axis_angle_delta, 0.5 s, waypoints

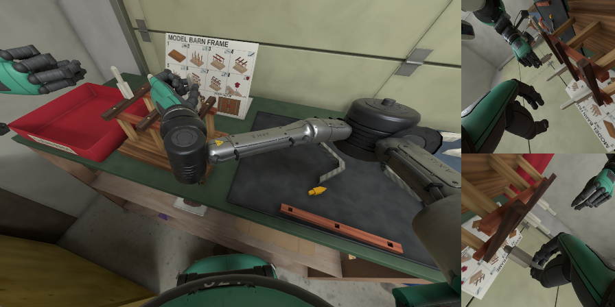R 485 55 264, 92 -40 -1, 40 92 -3, 5, tips 14 37 124, 21 57 127, 5 58 125, -10 40 66, -21 39 60. L 533 320 297, 87 -50 -1, 50 87 1, 27, tips 15 -26 125, 24 -68 126, 6 -68 125, -10 -40 67, -22 -39 59. Base. Camera 135 -7 448, 62 -6 -78, -9 -100 1

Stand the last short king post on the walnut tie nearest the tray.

right position: 0.0 -0.2 -1.1; rotation: 0.30 0.16 0.94 3.4; gripper: 0.0; thumb: 0.0 1.3 -0.4; index: 0.0 -0.6 -0.2; middle: 0.0 -0.5 -0.2; ring: 0.0 0.0 0.0; little: 0.0 0.0 0.0
left position: 0.0 0.0 0.0; gripper: 2.7; thumb: 0.0 0.0 0.0; index: 0.0 0.0 0.0; middle: -0.1 0.0 0.0; ring: 0.0 0.0 0.0; little: 0.0 0.0 0.0
base: 0.0 0.0 0.0
